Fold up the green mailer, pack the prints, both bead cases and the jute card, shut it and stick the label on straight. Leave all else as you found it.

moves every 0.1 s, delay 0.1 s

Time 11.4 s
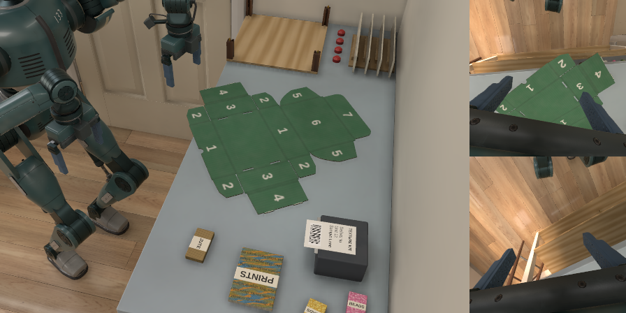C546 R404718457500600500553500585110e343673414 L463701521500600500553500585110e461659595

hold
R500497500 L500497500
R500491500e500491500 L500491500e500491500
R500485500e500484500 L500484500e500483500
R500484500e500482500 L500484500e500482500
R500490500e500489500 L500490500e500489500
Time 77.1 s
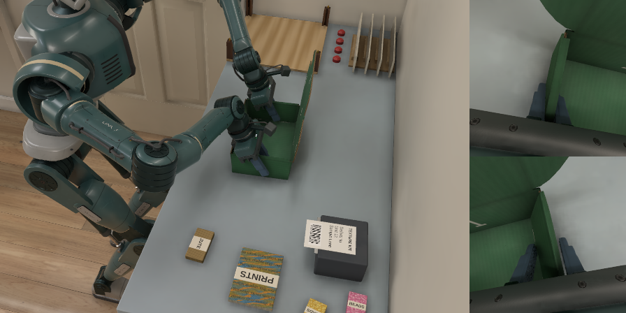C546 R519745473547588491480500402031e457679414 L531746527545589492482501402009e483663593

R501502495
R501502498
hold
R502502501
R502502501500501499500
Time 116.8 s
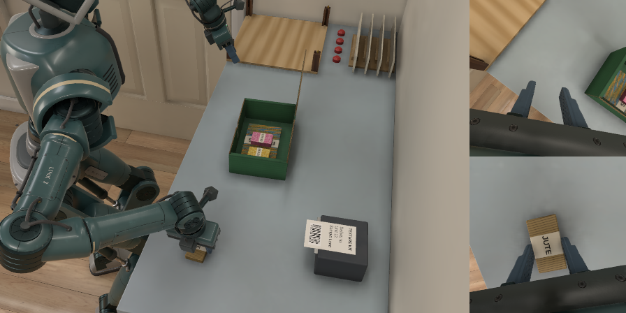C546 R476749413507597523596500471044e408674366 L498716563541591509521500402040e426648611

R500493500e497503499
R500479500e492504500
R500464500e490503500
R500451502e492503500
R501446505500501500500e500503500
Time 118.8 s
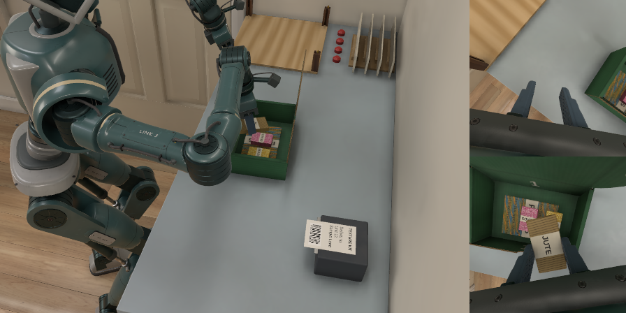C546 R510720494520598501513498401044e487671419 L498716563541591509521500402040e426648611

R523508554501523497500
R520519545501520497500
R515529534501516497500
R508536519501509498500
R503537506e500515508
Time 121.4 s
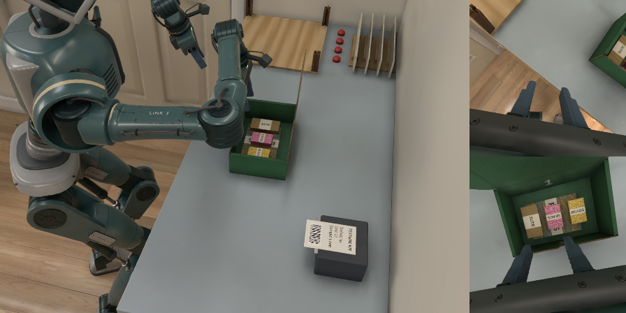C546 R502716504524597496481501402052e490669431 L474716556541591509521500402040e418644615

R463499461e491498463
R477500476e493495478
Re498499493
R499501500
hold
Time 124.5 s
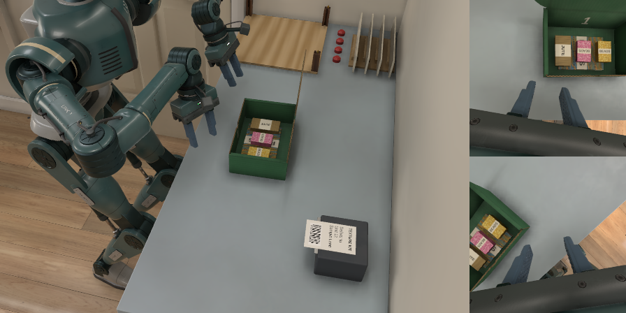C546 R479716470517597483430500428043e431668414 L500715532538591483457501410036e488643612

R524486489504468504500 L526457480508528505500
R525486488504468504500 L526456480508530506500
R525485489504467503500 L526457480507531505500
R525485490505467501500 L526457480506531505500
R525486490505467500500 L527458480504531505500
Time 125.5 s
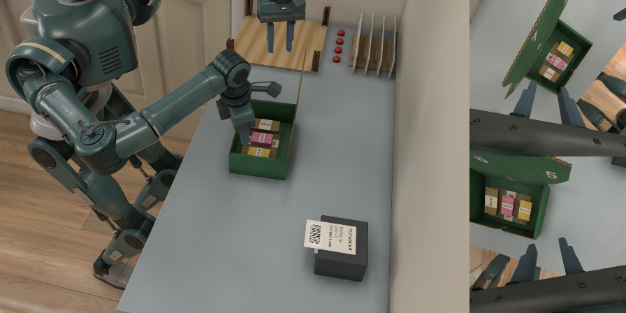C546 R505701459512598517536511408036e434668417 L531675511500598480400499494036e493642582

R509495497502488498500 L519496490500511500500
R508495497501489498500 L517497491500511500500
R509495496502489498500 L517497490500511501500
R510495496502487498500 L516498491499509501500
R517495496504480495500 L509499495499506500500
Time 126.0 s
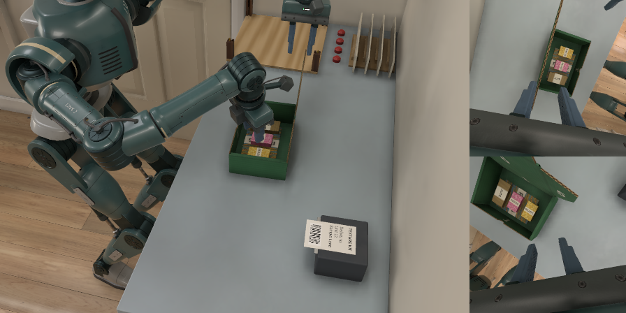C546 R510698457510597523558514419036e438667419 L540673505493598480401496516036e490645561

R526494496505473493500 L503499499500502500500
R530495497506470491500
R530496497506470490500
R524497497505476492500
R518497498504483493500
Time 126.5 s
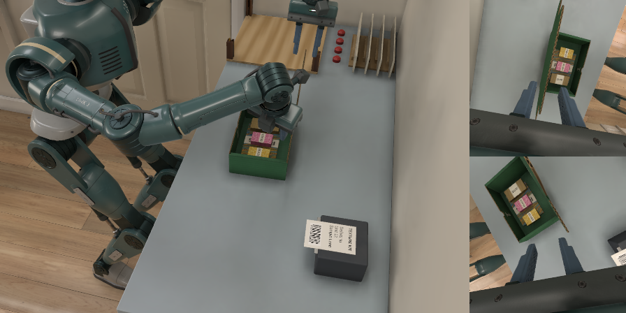C546 R524695455507592537590510458036e449666432 L542673505492598480402496519036e489645558

R514497498503486494500
R514498498502486495500 L500500500
R511499499502490496500
R504499500501495498500
hold
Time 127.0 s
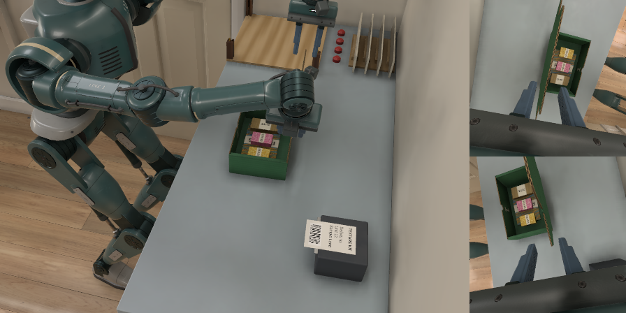C546 R530694455505590544598504481036e456661446 L542673505492598480402496519036e489645558

hold
R501502501499501500496 L500502500500500500496
R501512505 L500512501
R501522508500500500496 L500523501500500500496
R501525510 L500529500500500500496
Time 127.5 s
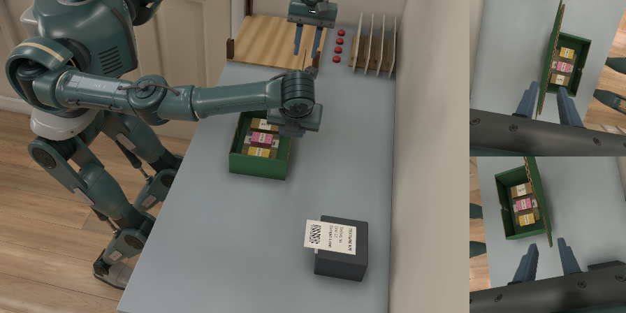C546 R530697456505590543598503481028e454665442 L542677505492598480402496519031e492647563

R501522509500500500496 L499527500500500500496
R500513505500500500500 L499519500500500500496
R500505502500500500496 L499509500500499500496
L500503500500500500496
R500500500500500500496 L500501500500500500496
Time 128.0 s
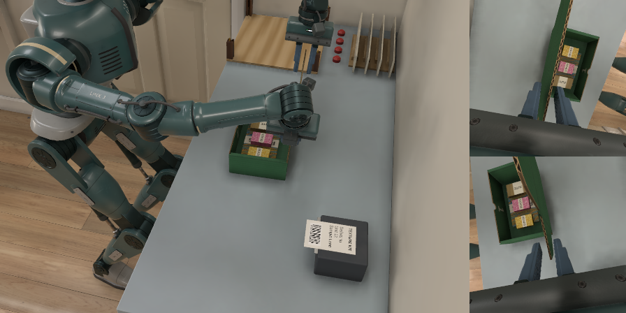C546 R531705459505590543598503481020e454669440 L541687505493598481402496518020e494650568

L500500500500500500496
R500500500500500500496 L500500500500500500496
L500500500500500500496
R500500500500500500497 L500500500500500500496
L500500500500500500497
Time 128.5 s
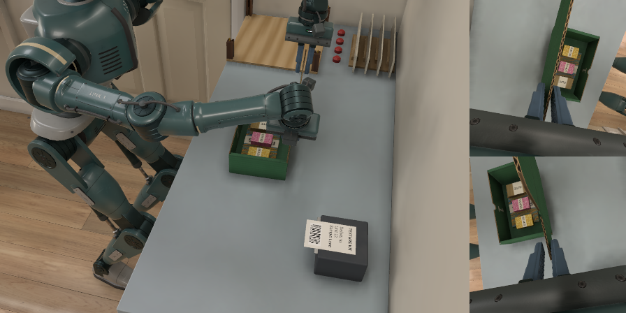C546 R531705459505590543598503481009e454669440 L541687505493598481402496519011e495650568

R500500500500500500497
L500500500500500500497
R500500500500500500497
hold
hold
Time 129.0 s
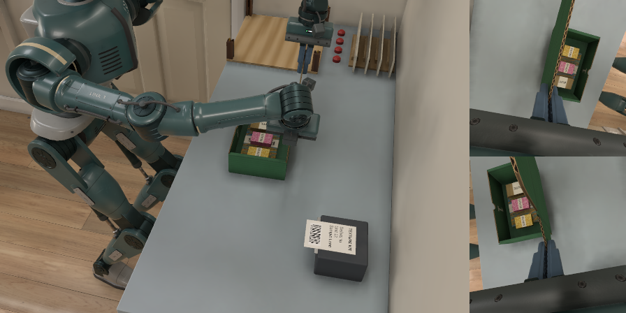C546 R531705459505590543598503481002e454669440 L541687505492598481402496519003e495650568

R500500500501500500505 L498500501499500491497e501490522
L496501501499500481500
L495502503499499478500
L495503503500499475505
L495504503501498469500
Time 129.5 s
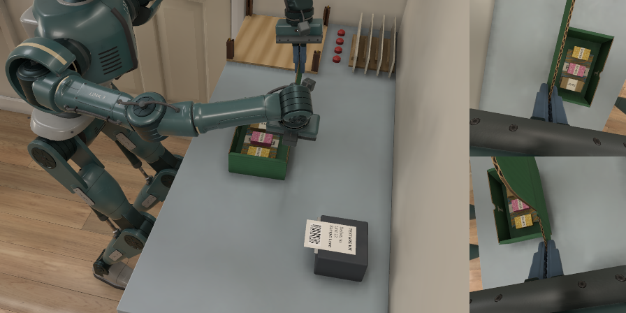C546 R531705459506590544598503481002e454669440 L540687505518596477404522518002e494644584

L494505503501497465500
L494506502500496464505
L494508502499495463500
L495509501498495463500
L497509501497494464500
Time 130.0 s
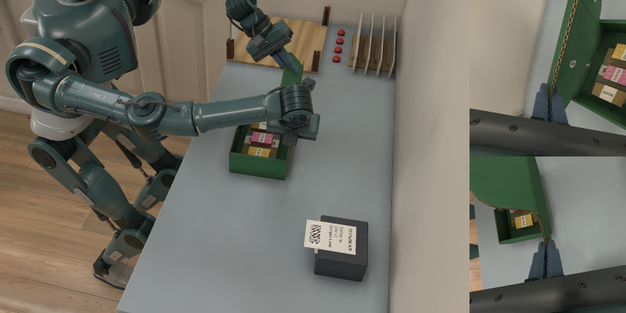C546 R531705459506590544598503481002e454669440 L536689506574564479437577512003e490635589

L498509501496495465500
L499510500495496465500
R499500501 L500510500494497465500
L500508499495498473500e504520462
R499500501500499501500 L500504499498499488500
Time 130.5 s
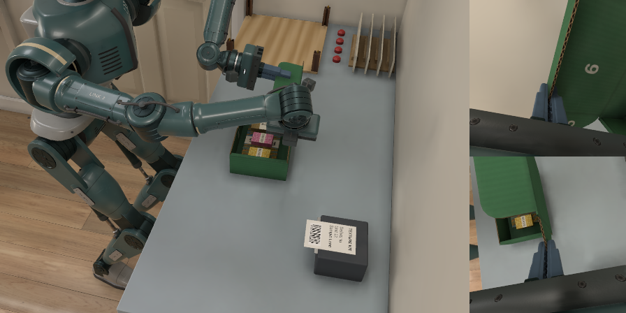C546 R531705459506590544598503481002e454669440 L534693506598502480498600500003e493644571

hold
hold
hold
L501499500502498509534
L501496500504498518500
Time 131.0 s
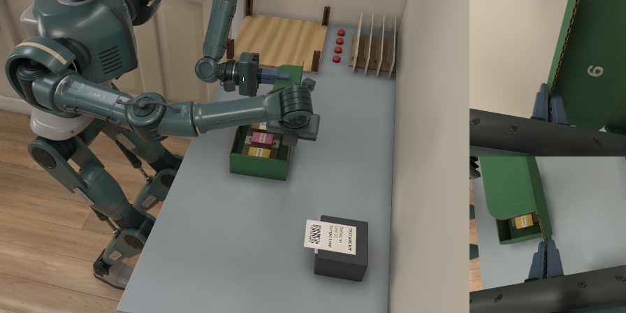C546 R531705459506590544598503481002e454669440 L534694506598502481498600500007e493643571

L496492501505499521500
L490489502505500522500
L481484505504501522500
L476480508503502522500e486476531
L485483519500504525500
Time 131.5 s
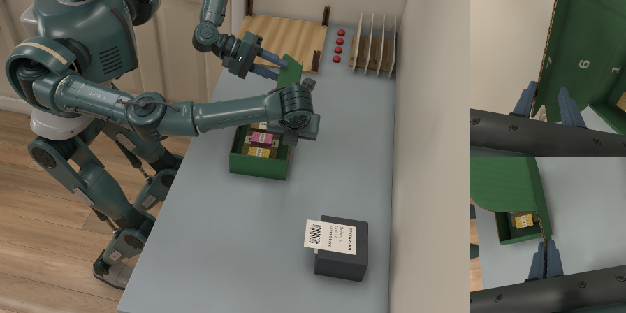C546 R531705459505590544598503481002e454669440 L527687508589542481459591508036e488632586

L499489529497506528500
L510495537495507531500
L513496538494508531500
L515498536494507531500
L517502533495507532500
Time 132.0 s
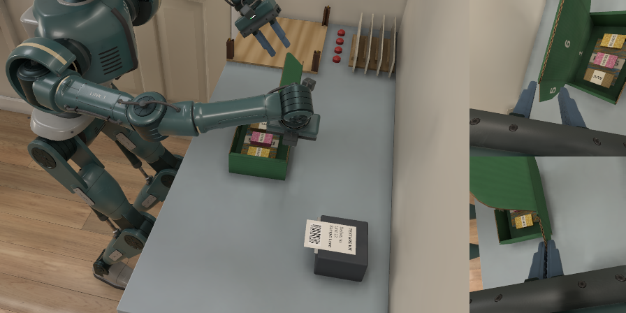C546 R531705459505590544598503481002e454669440 L531683527551579466418556509036e483639618

L523511523496507532500
L528519514497507532500
R500500500 L527521507498506529500
L525519506499505525500
L520514505499504520500
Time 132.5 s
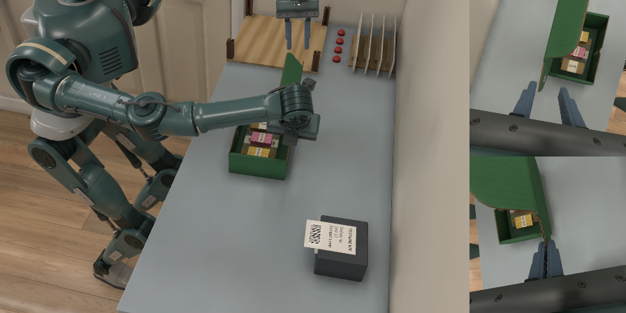C546 R531705459505590544598503481002e454669440 L544691535498591458402505517036e492651610

L512507503
L504502501500500502500
hold
hold
L499511495500500500496
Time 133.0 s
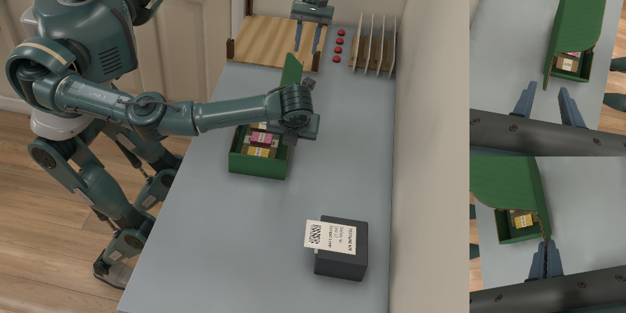C546 R531705459505590544598503481002e454669440 L547693536489590457402496519036e495653605

L497522490
L496525489500500499496
L497521491500500499496e502505499
L498512495500500500496e500500499
L499505498500500500496e500499499
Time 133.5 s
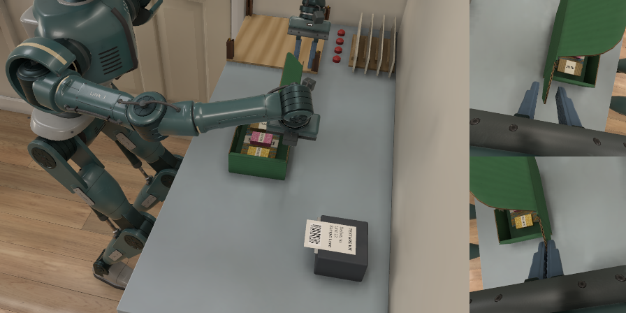C546 R531705459505590544598503481002e454669440 L546703531489590457402497519026e496656604

L500500499500500500496
L500499500500500500496
L500499500500500500496
L500500500500499500496
L500500500500500500496
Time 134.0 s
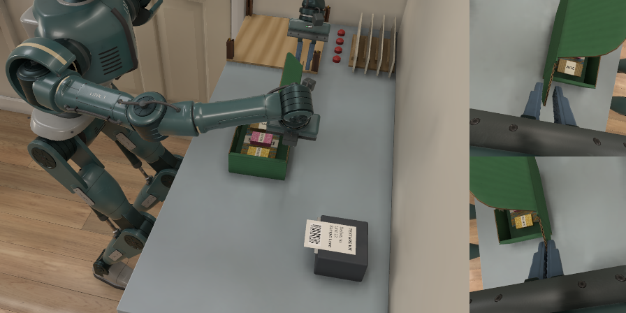C546 R531705459505590544598503481002e454669440 L546704531489590457402497519016e496656604

L500500500500500500496
L500500500500500500496
L500500500500500500497
L500500500500500500497
hold
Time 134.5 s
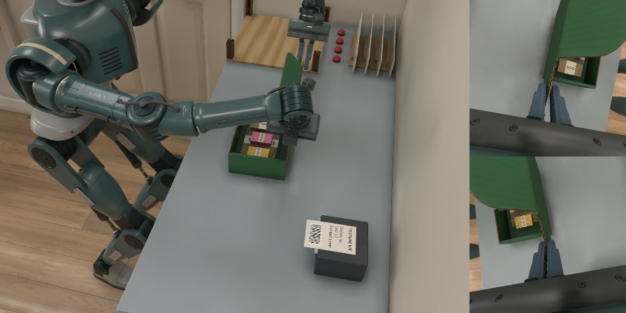C546 R531705459505590544598503481002e454669440 L546703531489590457402497519004e496656604

L500500500500500500497
hold
hold
R497500501499511500500 L496500500501489500500
R494499503499523500500 L492500500501478500500
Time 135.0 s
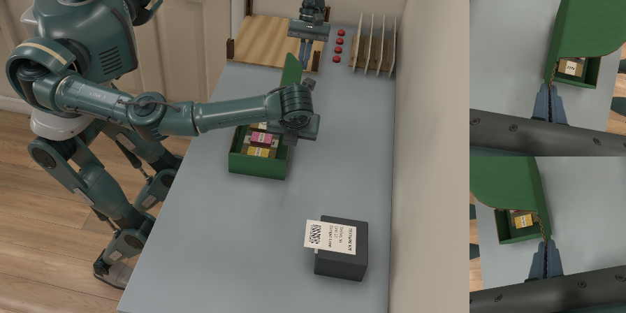C546 R531705459508590543597503475002e452670437 L545703531492590457401497512002e495655606

R492499505499528500500 L489500499501472500505
R492500506499531500500 L488500499502469500500
R492500508499533501500 L488500498502467500500
R492500509499534501500 L489500496502466500500
R492500510499534500500 L490501494501466500500
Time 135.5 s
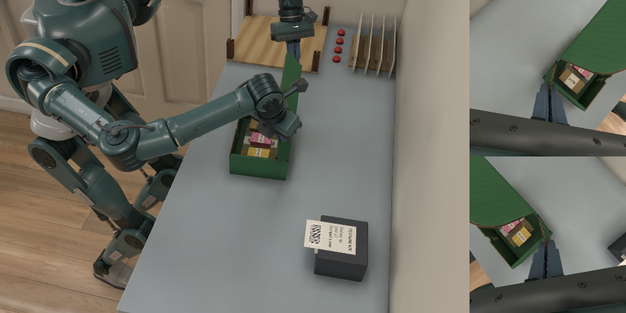C546 R526705462530591529567502426002e440674422 L539703530517590461410498456002e489648614

R492501511500534499500 L489501493501466499500e492473491
R493502511500533498500 L489502493501466498500
R493502512500533497500 L489503492500467497500e497479479
R493503512500533496500 L489503491499467495500e500486478
R494504512500533495500 L489504491498467495500
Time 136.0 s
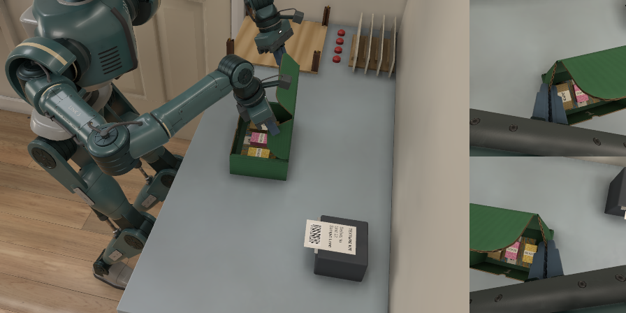C546 R522705468547588504511499401002e438671419 L533704526542588478453501412002e487636606

R491506512501530491500 L487507492497470491500e502491473
R487510511500525485500 L483510495495476485500e504498477
R482516508498517478500 L480515499493484479500
R479521505496508473500 L478521503493492473500
R481521503496502475505 L481520503494497475500
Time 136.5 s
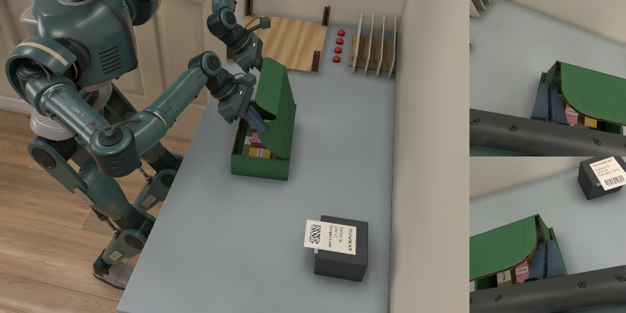C546 R513711474573566482474502403002e436676418 L523709524575566490488498401002e488634593

R489514501498501484500e492511494 L489514502496499484505
R495509500498501491500e498499498 L495509501498500491500
R496507500498501493500e500500500 L496508501498500493500
R496507505499500493500e506486504 L496508501498499493500
R496507506499500493500e515456513 L496508501498499493500
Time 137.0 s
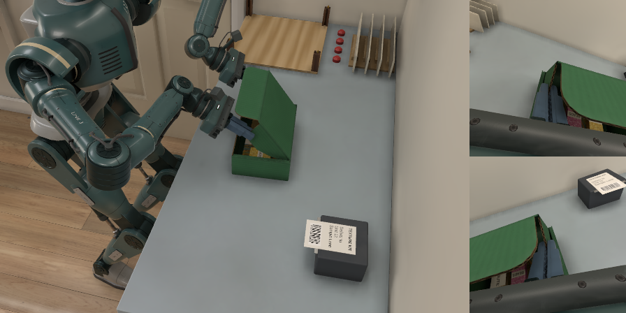C546 R509716475586547480475506403002e435677416 L519715525587547487488495401002e492639583

R495509509499499493500e524429529 L496507501498500493500e508517491
R495510508499499494500e530414553 L495507500498501493500e508521492
R496506499498500495500e523422561 L496506499499501494500e507517493
R498502494e510456540 L497503497
R500499495499500500500e501484513
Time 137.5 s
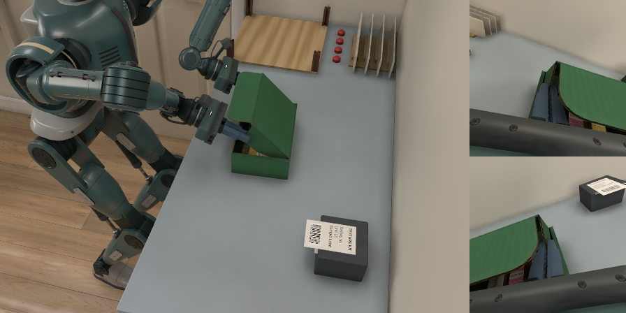C546 R507720476591536480476506403002e445643438 L517718526592536487488494401002e495647579

hold
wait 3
R501500500
hold
hold
R500500500498499500540e503488515 L500500500499500500500
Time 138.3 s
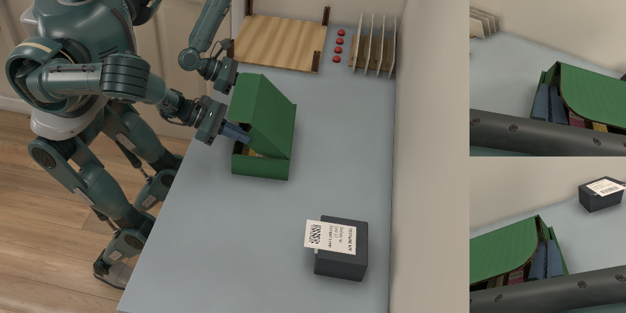C546 R507719475591537479476506403002e445643438 L517718525592536487488495401002e495647579

R499500497496497501540e501476525
R491499497498497507538
R481498496501498513500e479483485
R477497490500496517500e468487467
R479496482497493519500e459487462
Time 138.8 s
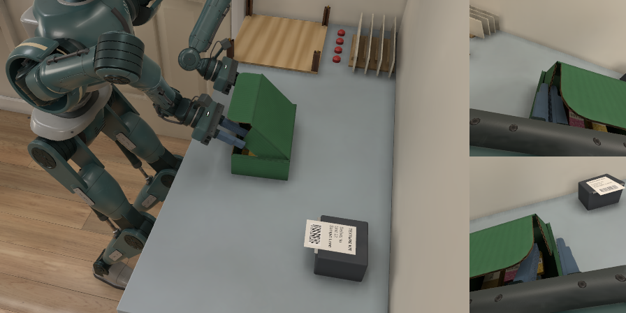C546 R502719473586548483480501402039e437632436 L517718525592536487488494401002e495647579

R484494476493488518500e454485467
R489491471490484517500e451490468
R493487474489483515500e454495472
R498480485490482514500e464491487
R501474496490481513500e474483501
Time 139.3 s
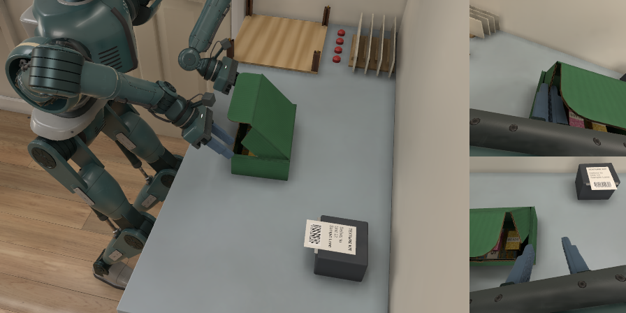C546 R495714460571570492506483402045e414627422 L517718525592536487488494401002e495647579

R503471502491481512500e482480510
R504473506492481512500e490486509
R504475509492480512500e498499500
R504480517492477513500e510513492
R506488530492472515500e527522493
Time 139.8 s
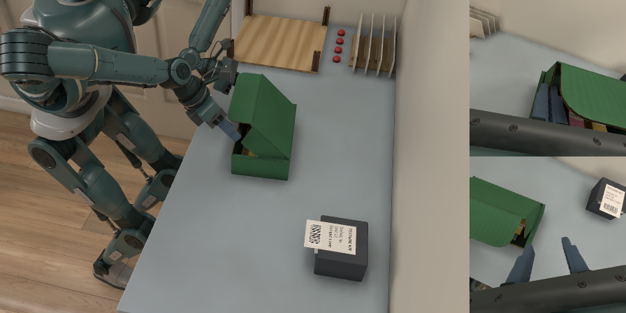C546 R497699462555584502545473415045e410623423 L517718525592536487488494401002e495647579

R509495541493469515500e539520504
R510497546494468515500e543513517
R511499546496467514500e544511523
R514502545499467512500
R517507543500471510500
